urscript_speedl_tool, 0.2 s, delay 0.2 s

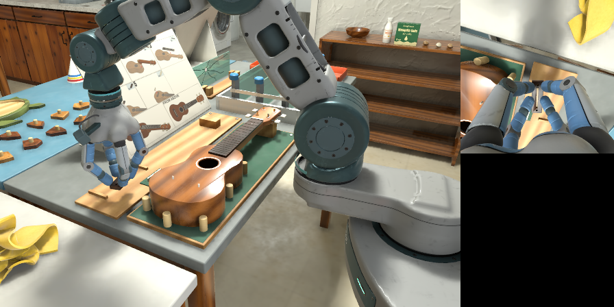R -238 422 683, 0 100 0, -54 -1 84, 22, tips 0 -20 158, 24 0 157, 0 21 159, -22 0 158. Base. Camera 495, 0 48 88, 100 1 0

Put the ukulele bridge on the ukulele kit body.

speedl(in_tool([-0.072, -0.128, -0.032, 0.01, -0.02, -1.32]), a=5)
rq_move(243)
set_thumb([0.000, 0.000, 0.000])
set_index([0.000, 0.000, 0.000])
set_middle([0.000, 0.000, 0.000])
set_ring([0.000, 0.000, 0.000])
set_base([0.000, 0.000, 0.00])
